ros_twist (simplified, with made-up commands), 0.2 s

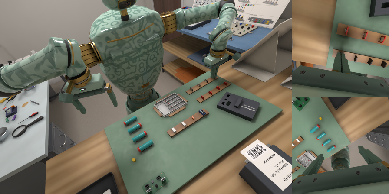R 410 -284 199, -1 0 -100, -38 -93 0, 110. L 419 292 40, 0 -1 -100, -1 -100 1, 2. Base. Camera 822 -239 533, -69 23 -68, 48 86 -20

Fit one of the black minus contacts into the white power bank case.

right_twist: {linear: {x: 0.000, y: 0.000, z: 0.000}, angular: {x: 0.00, y: 0.00, z: 0.00}}
right_gripper: {position: 0.110}
left_twist: {linear: {x: 0.000, y: 0.000, z: 0.000}, angular: {x: 0.00, y: 0.00, z: 0.00}}
left_gripper: {position: 0.000}
cmd_vel: {linear: {x: 0.000, y: 0.000}, angular: {z: 0.00}}
